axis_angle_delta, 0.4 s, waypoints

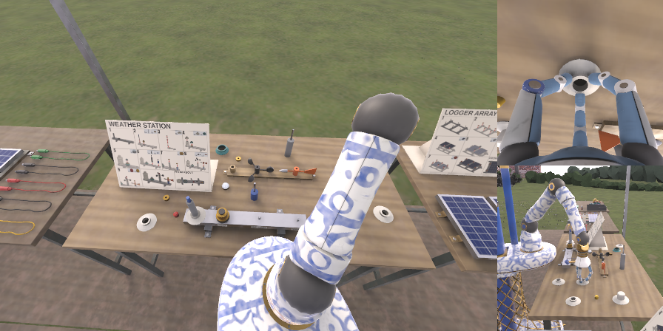R 328 -330 23, -1 0 -100, 63 78 -1, 30, tips 0 -22 147, 20 12 147, -20 12 147. Base. Head -14 50. Camera 14 132 754, 62 -16 -77, -25 -97 0

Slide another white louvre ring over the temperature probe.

position: 0.5 2.0 4.0; rotation: 0.00 0.00 1.00 3.2; gripper: 1.5; thumb: 0.0 1.5 -0.6; index: -1.8 -1.1 -1.0; middle: 1.8 -1.1 -1.0
base: 0.0 0.0 0.0
head: 0.2 0.0
